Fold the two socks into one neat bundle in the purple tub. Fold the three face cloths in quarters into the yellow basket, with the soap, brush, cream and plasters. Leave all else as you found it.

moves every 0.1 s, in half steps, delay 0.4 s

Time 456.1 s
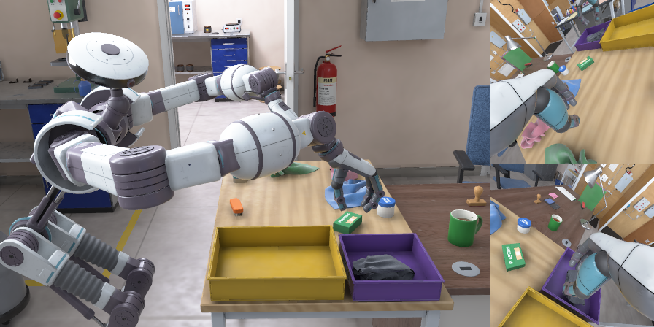C521 R570639540500600499600500507040t522527653i530589654m506588655e446588476 L533641661500600500425499566024t522464653i530420655m506420655e452608772

R502500528i500501500m500499500 Lt500505500i500495500m500495500
R501502546500498500500t500506499i500497500m500498500 Lt500505500
R501504555500496500500t500501500i500499500 L502502501t500504500m500496500
R502506566501496498500t500501500i500500501e525492522 L504502502
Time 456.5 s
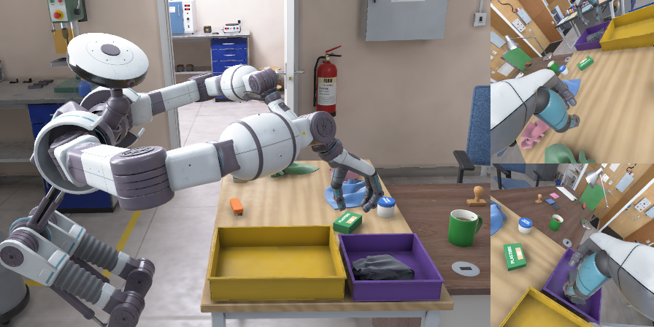C521 R570638542500600500600500507039t522528653i530588654m506587655e446588476 L533640661500600500425500566025t522465653i530419655m506419655e451608772

R503508573501496498500t500505499i500498499m500498499e528490525 L504502500
R502510575501496498500t500499500i500498500m500499500e534492531 L506502501
R502514575501496498500t500499500e532494530 L506504501
R503516573501496498500 L508504502
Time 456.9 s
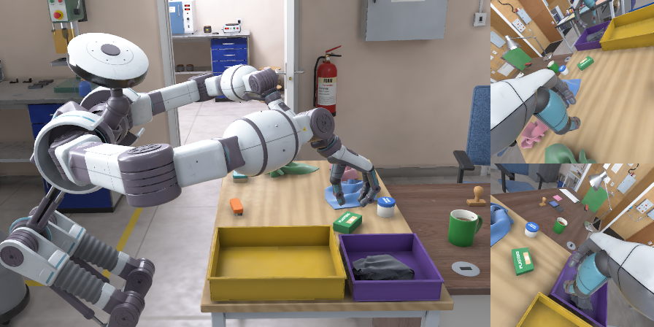C521 R570639554501600500600499509036t522531653i530588655m506586655e451587480 L533640661500600500425500566035t521469653i530415655m506414655e452608772

R503518573501496498500m500501500 L508504502
R502520571501496498500 L509504505
R504520572499496497500 L512504504
R503522569501496498500e530498533 L512504504
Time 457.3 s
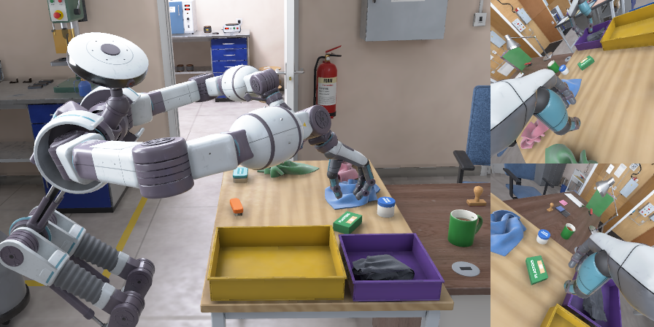C521 R571642569502600500599498512034t522531653i530585655m506585654e457585486 L535641662500600500425500566035t521470653i530415655m506414655e452608771

R504524567501496498500 L512504504
R504524567501496498500 L513504505
R502526566501496498500 L513504505
R503526564499496497500e529508535 L513506505
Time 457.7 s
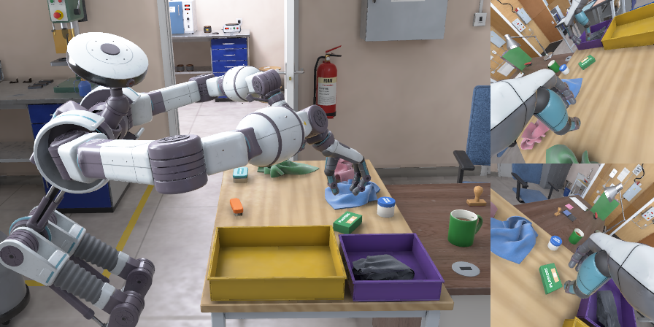C521 R571646583503600501599497514034t522531653i530585655m506586654e464586493 L537642662500600500425499566035t521470653i530415655m506414655e453608771

R503528564501496498500e528504537 L513506505
R504528567501496498500e531506540 L514506507
R505532570502496496500e533512546 L516506508
R506536572502494496500e533516546 L520508510
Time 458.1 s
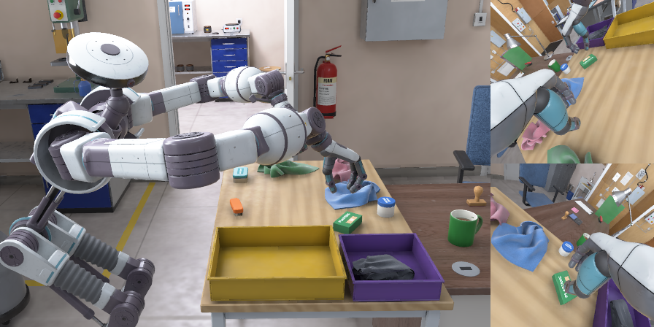C521 R572651595504600501599496517034t522531653i530585655m506586654e470588500 L539643663500600500425500566035t521470653i530415655m506414655e453609771

R507544571501494498500e531520545 L522512514
R508548560501496498500 L525510517
R505550547501496498500 L525506517
R502552528 L523504516498504499500
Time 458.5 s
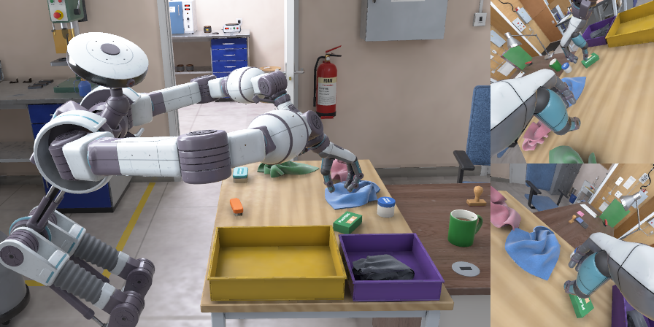C521 R573658611505600502598495521034t522531653i530585655m506586654e477590509 L543644665500600500425499566035t521470653i530415655m506414655e454610770

R501548512501498498500 L521500515498510499500
R499544502e504520502 L517500515498512499500
R500534500e502510501 L513500514500510500500
R500518500 L507500508500506500500
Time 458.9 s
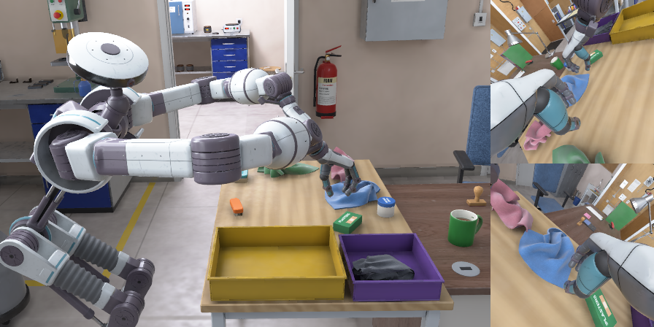C521 R574667619505600502597494523035t522531653i530585655m506586654e482595516 L548646668500600500426500567035t521470653i530415655m506414655e454611770

hold
hold
hold
hold
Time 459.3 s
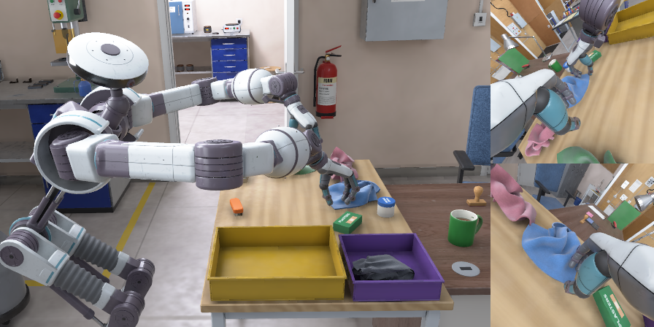C521 R574674620506600502597494523035t522531653i530585655m506586654e483598517 L551646671500600499431500572035t521470653i530415655m506414655e455612769

R500504500
R500506500
R500508500
R500508500
R500508500
